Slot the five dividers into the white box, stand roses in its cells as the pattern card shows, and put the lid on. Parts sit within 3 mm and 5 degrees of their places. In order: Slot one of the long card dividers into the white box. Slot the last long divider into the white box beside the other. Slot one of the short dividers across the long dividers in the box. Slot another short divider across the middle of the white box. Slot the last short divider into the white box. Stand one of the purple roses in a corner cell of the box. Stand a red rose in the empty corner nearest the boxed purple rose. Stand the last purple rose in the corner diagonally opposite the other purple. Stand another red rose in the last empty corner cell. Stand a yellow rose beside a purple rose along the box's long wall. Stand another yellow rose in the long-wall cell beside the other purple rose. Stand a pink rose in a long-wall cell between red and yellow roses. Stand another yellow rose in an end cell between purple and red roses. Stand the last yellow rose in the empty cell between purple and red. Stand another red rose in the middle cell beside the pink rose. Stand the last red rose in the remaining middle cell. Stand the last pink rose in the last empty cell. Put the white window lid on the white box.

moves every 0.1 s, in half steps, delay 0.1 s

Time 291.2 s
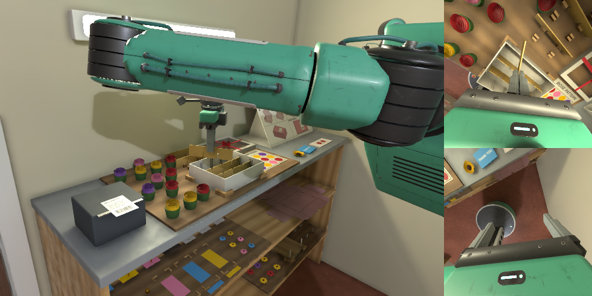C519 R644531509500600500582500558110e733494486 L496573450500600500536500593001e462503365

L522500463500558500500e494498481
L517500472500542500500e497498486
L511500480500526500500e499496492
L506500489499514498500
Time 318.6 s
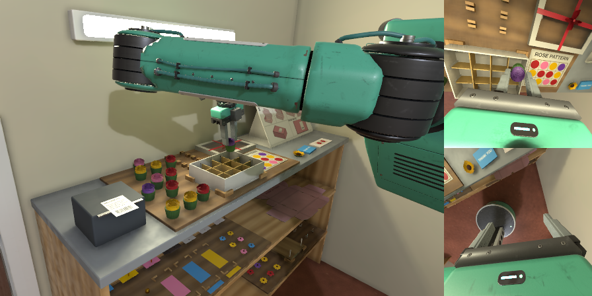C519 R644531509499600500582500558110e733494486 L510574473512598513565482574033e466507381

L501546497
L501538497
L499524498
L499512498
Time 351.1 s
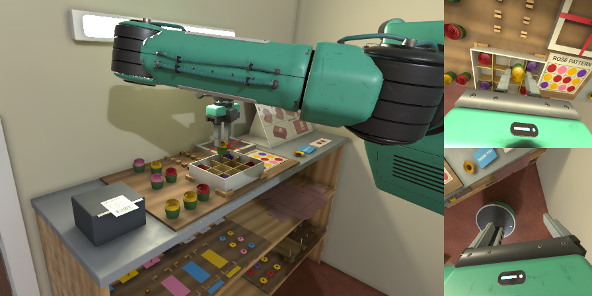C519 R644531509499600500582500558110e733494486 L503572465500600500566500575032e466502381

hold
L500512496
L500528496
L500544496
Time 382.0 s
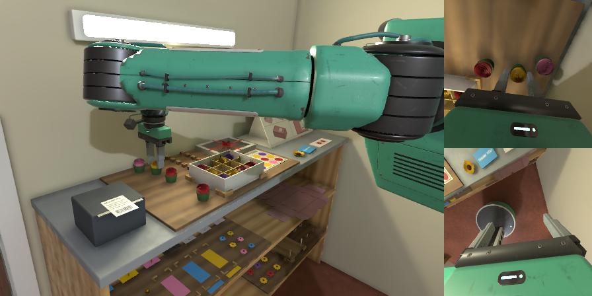C519 R644531509500600500582500558110e733493485 L451588454500600500425500566036e461511364

hold
hold
hold
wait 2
L499480498
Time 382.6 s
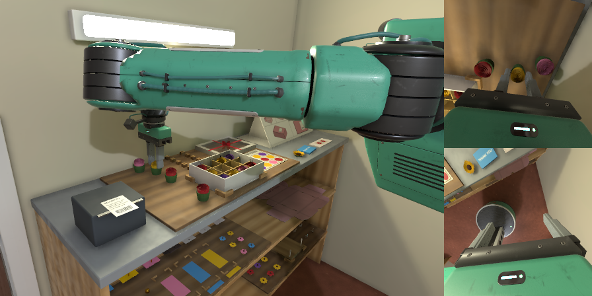C519 R644531509500600500582500558110e733493485 L451588454500600500425500566034e461511364

Re496494502 L502460499e500478500
Re495502504 L518434501
L538422504
L568440509
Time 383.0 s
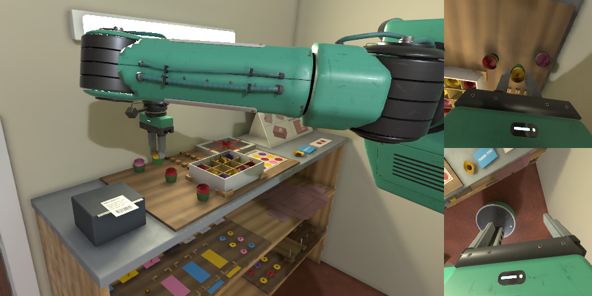C519 R644531509500600500582500558110e733493485 L455575455500600500425500566033e461505363

L595470515
L606492517
L608500516
L608500516e510492541
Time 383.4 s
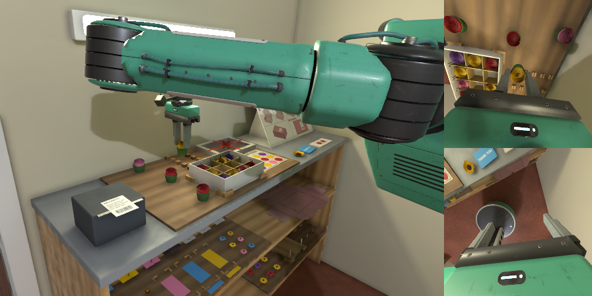C519 R644531509500600500582500558110e733493485 L478572459500600500425500566033e462503368

L608498516e513492549
L610498516e516498554
L608500516e518498555
L604500516e522496558
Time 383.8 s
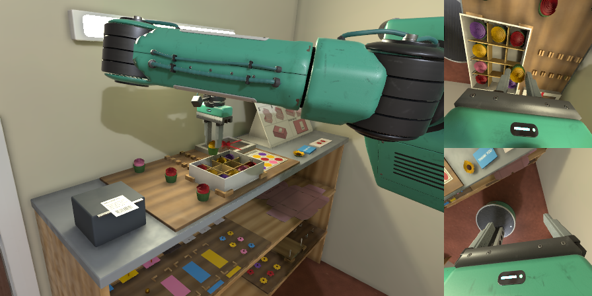C519 R644532509500600500582500558110e733493485 L505572463499600500425500566033e466501379

L599500514
L576496512
L548500506
L522498502
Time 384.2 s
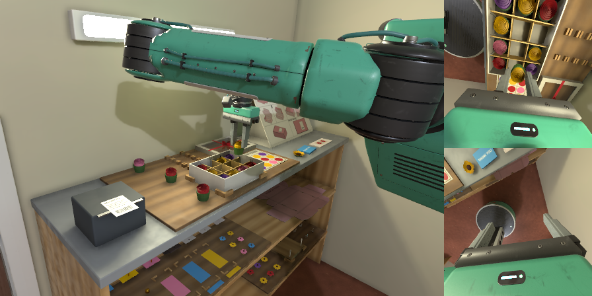C519 R644532509499600500582501558110e733493485 L519572466499600500425500566033e470501389

L506498498
hold
hold
hold
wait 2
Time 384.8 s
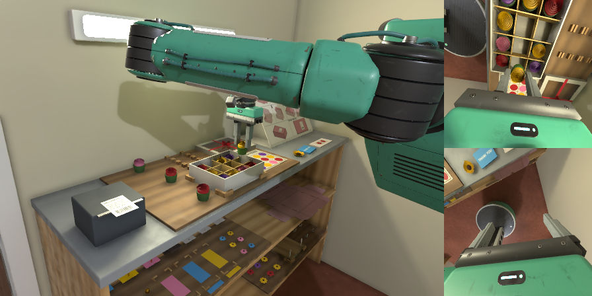C519 R644532509499600500582500558110e733493485 L520572466500600500425500566033e470501389

L499514498
L497530499
L499544498
L498550496
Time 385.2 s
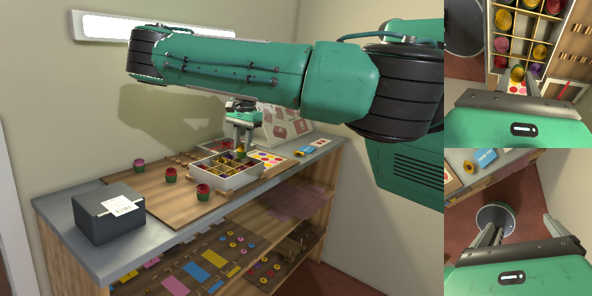C519 R644532509499600500582500558110e733493485 L519579466500600500425500566033e470505390

L500542496
L501526497
hold
L499502498
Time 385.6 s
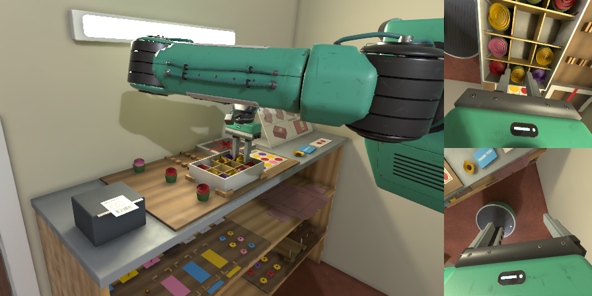C519 R644531509499600500582500558110e733493485 L519585466500600500425500566033e470508390

hold
hold
L500498496500500500504
hold
hold
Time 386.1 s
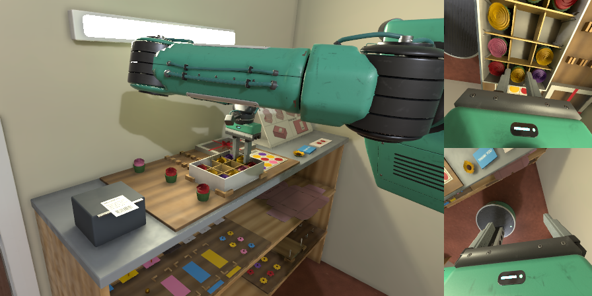C519 R644532509499600500582500558110e733493485 L519585466500600500425500566037e470508390

hold
L499496498
L497484497
L489472494
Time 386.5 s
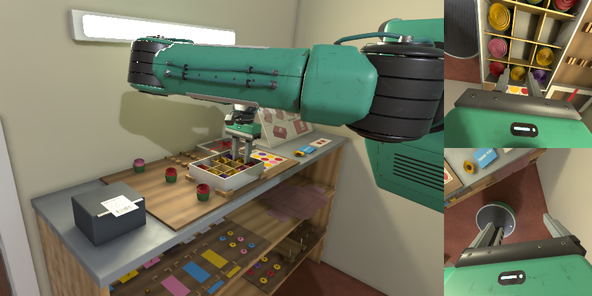C519 R644532509500600500582500558110e733493485 L519584466500600500425500566037e470508390

L462468481e484482466
L431470468500500500507e478478446
L412482460
L406496456
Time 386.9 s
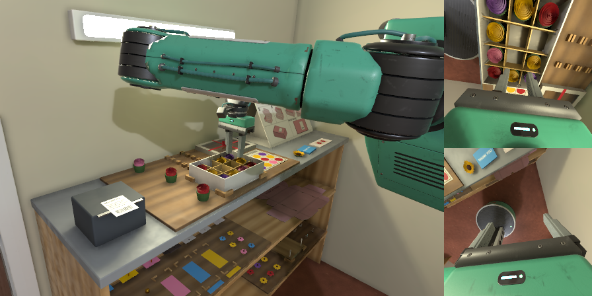C519 R644532509499600500582500558110e733494485 L509578462500600500425500566044e465504379

L406498456
L406502456
L407502458
L407502458e488502440
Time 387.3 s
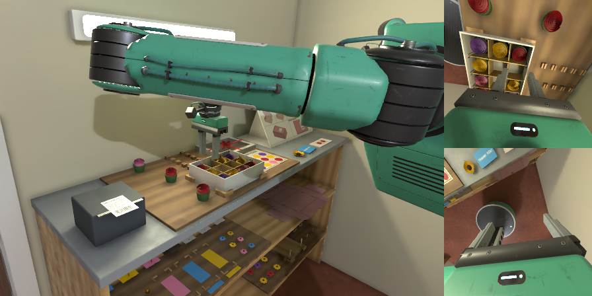C519 R644531509499600500582500558110e733494485 L488578452500600500425500566044e461505363

L409502457e492500449
L415502461e494502455
L439500471e497500467
L462498481
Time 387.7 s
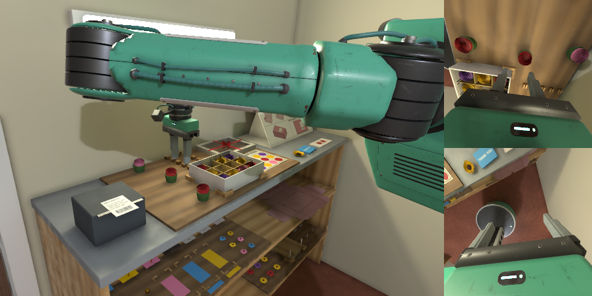C519 R644531509500600500582500558110e733493485 L467579443500600500425500566044e460505352

L481498490
hold
hold
hold
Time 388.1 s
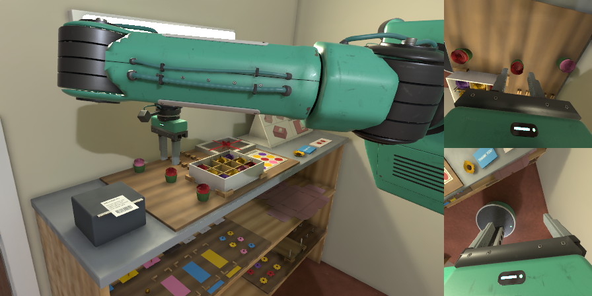C519 R644531509500600500582500558110e733494486 L465579442500600500425500566044e460505351

hold
hold
L503506497
L503516497
L503526497
